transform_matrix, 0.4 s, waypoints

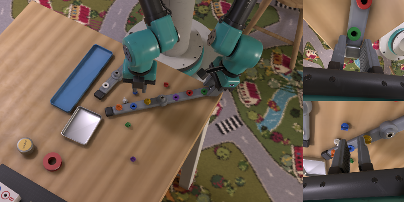R 720 -62 70, 1 0 -100, -6 100 0, 17. L 667 159 22, 15 -37 -92, -93 -37 0, 27. Camera 1473 47 1301, -50 -5 -87, -13 99 2
right matrix: -0.998 -0.060 0.010 0.720 -0.060 0.998 0.000 -0.062 -0.010 -0.001 -1.000 0.070; gripper: 0.017
left matrix: 0.338 -0.929 0.153 0.667 -0.851 -0.371 -0.372 0.159 0.402 -0.004 -0.915 0.022; gripper: 0.027

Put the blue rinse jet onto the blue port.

right matrix: -0.663 -0.749 0.006 0.711 -0.749 0.663 0.007 -0.073 -0.009 0.000 -1.000 0.068
left matrix: 0.338 -0.928 0.154 0.667 -0.850 -0.372 -0.374 0.159 0.405 -0.004 -0.914 0.022; gripper: 0.000
